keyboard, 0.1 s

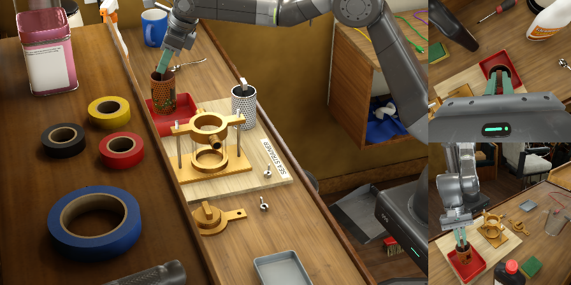R -149 876 1508, -40 91 5, 11 0 99, 11. Base. Camera 1959, -2 59 80, 100 3 0

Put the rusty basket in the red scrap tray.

> d1 f9 x11
